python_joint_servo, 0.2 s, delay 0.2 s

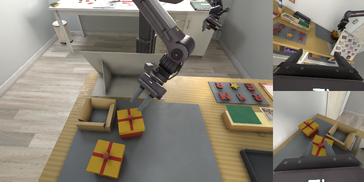R joints 7 89 -43 88 -76 -47 29, 236 -697 196, -27 -72 -64, -94 34 0, 40. L joints -7 57 -27 120 -38 11 -123, 350 54 234, 19 -90 -39, -83 -36 43, 110. Torso joints 889. Base. Camera 412 -973 631, -37 57 -74, 84 54 0
right.servo_j([0.116, 1.547, -0.745, 1.544, -1.319, -0.821, 0.501])
right.gripper.move(0.040)
left.servo_j([-0.125, 0.993, -0.475, 2.096, -0.659, 0.194, -2.153])
left.gripper.move(0.110)
torso.move(0.889)
base.move(0.000, 0.000, 0.000)

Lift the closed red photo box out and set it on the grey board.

right.servo_j([0.117, 1.548, -0.744, 1.549, -1.321, -0.822, 0.501])
